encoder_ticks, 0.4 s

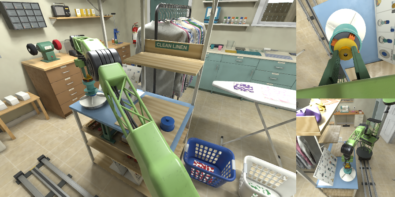R joints -18 54 39 0 87 -22, 1055 325 253, 0 0 -100, 65 -76 0, 29. Torso joints 566. Base. Head -17 33. Camera 25 169 667, 80 -25 -55, -29 -96 0
1842,2662,2496,2049,3036,1795,29,566,0,0,2048,1854,2425

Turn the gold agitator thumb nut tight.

1841,2660,2501,2046,3030,2220,0,566,0,0,2048,1853,2425
